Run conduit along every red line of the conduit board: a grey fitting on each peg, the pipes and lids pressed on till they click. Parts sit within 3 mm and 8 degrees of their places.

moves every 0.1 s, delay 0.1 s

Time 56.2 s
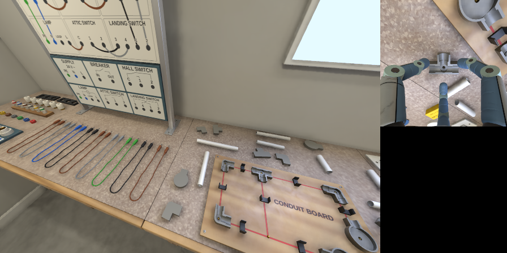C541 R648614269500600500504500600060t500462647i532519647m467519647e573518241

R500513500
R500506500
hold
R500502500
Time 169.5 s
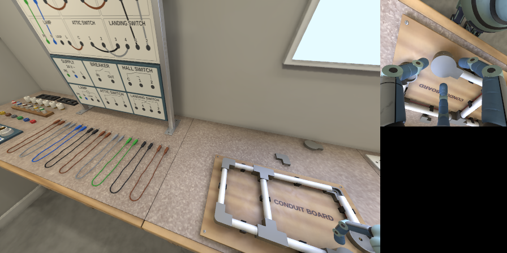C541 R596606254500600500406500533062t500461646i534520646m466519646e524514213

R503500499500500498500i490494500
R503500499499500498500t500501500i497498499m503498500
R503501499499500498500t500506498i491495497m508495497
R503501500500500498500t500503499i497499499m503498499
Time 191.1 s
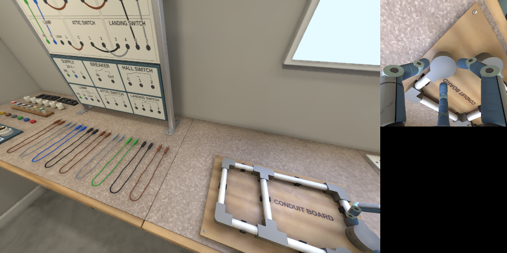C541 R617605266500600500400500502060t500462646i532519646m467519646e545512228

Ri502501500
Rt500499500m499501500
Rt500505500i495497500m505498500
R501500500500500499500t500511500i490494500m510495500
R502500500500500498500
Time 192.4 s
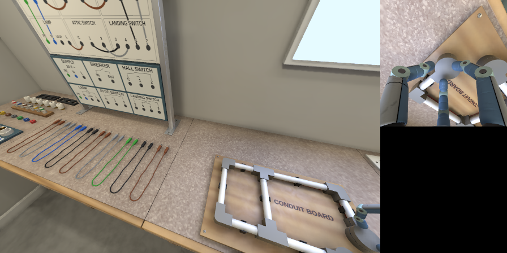C541 R620606266506600499400506502038t500472647i523513646m477513646e545512228

R501505500500499499500
R500509500
R500511500
R500514500i500501500
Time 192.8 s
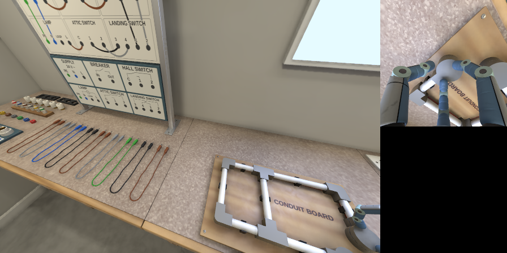C541 R621608266507600500400507501039t500473647i524513646m476513646e545512228

R501516500
R501518500
R501518499i499502502
Ri498503503m499502503
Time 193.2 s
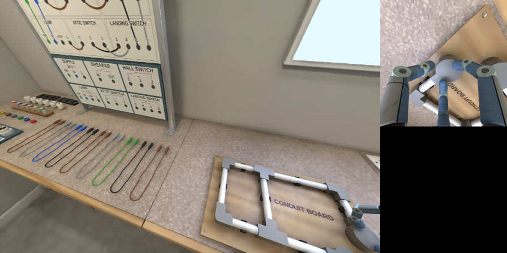C541 R621608267507600500400507501039t500473647i525512644m477513644e546512228

R502517499i498503504m499502504
Rm499503505
Ri498504505
R502512500
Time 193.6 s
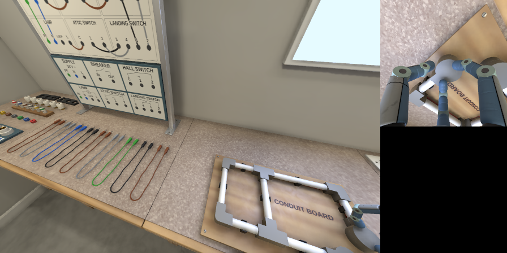C541 R621608266506600500400506501039t500473647i525512645m476513644e547512229

R502506499m499503505
R501501500i498505503m499503504
R500495501
R496488505500501499500
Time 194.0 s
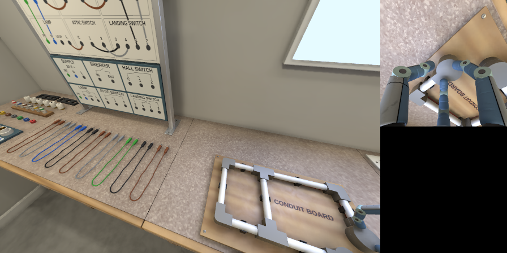C541 R621607266506600500400506501039t500473647i523516649m477514649e545512228

R491481510500501500500i501498499m500500499
R485473516500500502500i501497498m501498498
R482466521500500503500i501497498m501498498
R481463523500500503500m500499498
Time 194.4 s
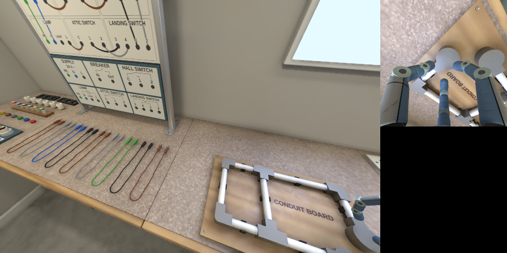C541 R616597271505600500400505502039t500473647i523515648m476514648e542512225

R481463522500500503500
R485470518500500503500
R489479513
R494490507
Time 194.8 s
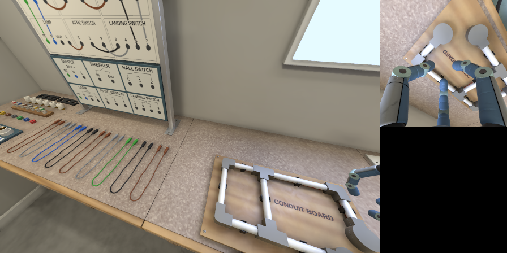C541 R608583280501600499400501502039t500473647i523514647m476514647e542512223

R498497502501500501500
hold
hold
hold
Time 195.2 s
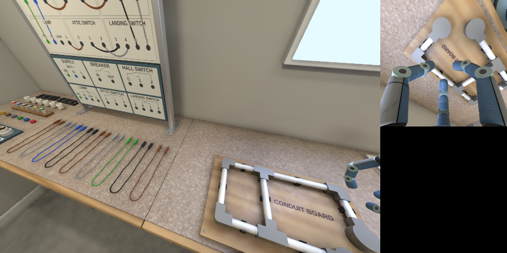C541 R607581281500600500400500502039t500473647i523514647m476514647e542512223

hold
hold
hold
hold
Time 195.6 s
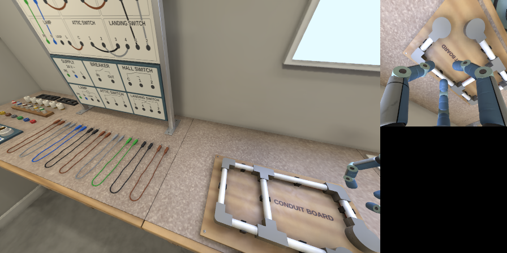C541 R607581281500600500400500502039t500473647i523514647m476514647e542512223

hold
hold
hold
hold
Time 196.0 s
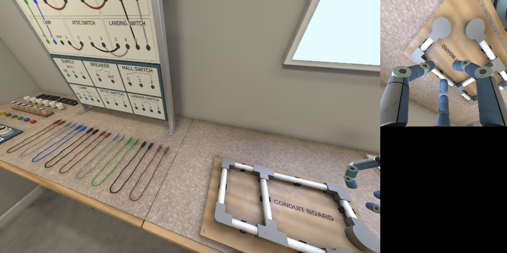C541 R607581281500600500400500502039t500473647i523514647m476514647e542512223

done
